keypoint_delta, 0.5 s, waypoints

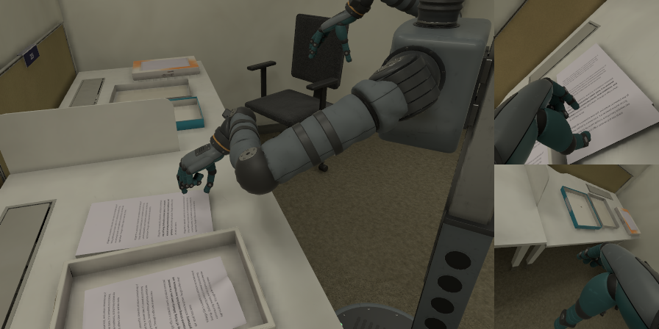R 241 291 1134, 0 100 0, -85 0 53, 96, tips 15 -12 123, 21 106 124, 4 106 125, -13 107 122, -28 104 102. L -150 524 780, -12 99 -3, 98 12 18, 25, tips 15 -19 124, 15 -74 125, 6 -44 74, -10 -40 66, -21 -39 60. Camera 1369, -2 51 86, 100 3 0

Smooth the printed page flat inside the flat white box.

R500500500t500500500 L483532506539495509530508508t500500500i500501500m500501500r500500499l500500499
